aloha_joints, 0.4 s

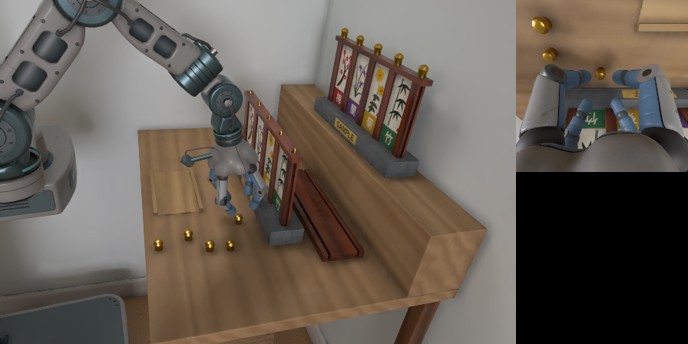R joints 81 -83 31 105 1 32 -39, 529 -160 68, 21 -1 -98, 75 64 15, 53, tips 0 -36 158, 36 0 157, 0 36 158, -35 0 157. Torso joints 586. Base. Camera 250 -878 595, 35 79 -50, 93 -36 9
[1.419, -1.442, 0.534, 1.840, 0.022, 0.556, -0.688, 0.33, 0.000, -0.036, 0.158, 0.036, 0.000, 0.157, 0.000, 0.036, 0.158, -0.035, 0.000, 0.157, 0.586, 0.000, 0.000, 0.000]

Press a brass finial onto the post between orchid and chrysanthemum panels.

[1.420, -1.440, 0.570, 1.854, 0.022, 0.503, -0.691, 0.33, 0.000, -0.036, 0.158, 0.035, 0.000, 0.157, 0.000, 0.036, 0.158, -0.036, 0.000, 0.157, 0.586, 0.000, 0.000, 0.000]
